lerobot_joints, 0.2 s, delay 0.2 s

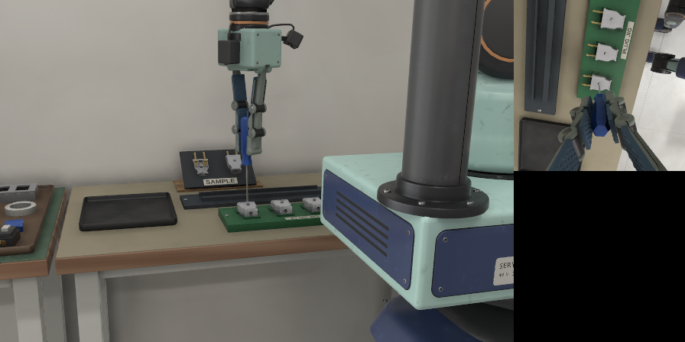R joints -66 31 -52 115 33 50 60, 421 171 992, -1 0 -100, -91 -42 0, 17. Torso joints 408. Base. Camera -486 393 1179, 94 -24 -25, -25 -97 1
{"j1.pos": -65.7, "j2.pos": 31.4, "j3.pos": -52.2, "j4.pos": 115.4, "j5.pos": 33.1, "j6.pos": 49.5, "j7.pos": 60.1, "grip.pos": 13, "t1.pos": 408.2, "forward.pos": 0.0, "left.pos": 0.0, "turn_left.pos": 0.0}

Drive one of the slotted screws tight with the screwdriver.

{"j1.pos": -56.1, "j2.pos": 27.3, "j3.pos": -39.0, "j4.pos": 114.4, "j5.pos": 22.8, "j6.pos": 46.9, "j7.pos": 14.2, "grip.pos": 0, "t1.pos": 408.3, "forward.pos": 0.0, "left.pos": 0.0, "turn_left.pos": 0.0}
